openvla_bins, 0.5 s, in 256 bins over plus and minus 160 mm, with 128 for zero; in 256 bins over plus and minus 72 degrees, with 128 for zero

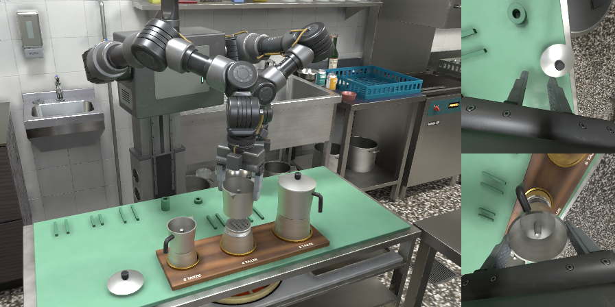R 21 93 1046, -3 91 42, 89 22 -40, 87. L 84 58 1416, -3 91 41, 7 -41 91, 34. Base. Camera 727, 3 -91 -41

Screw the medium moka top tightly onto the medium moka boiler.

128 160 147 128 106 117 177 128 128 128 128 128 128 78 128 128 128
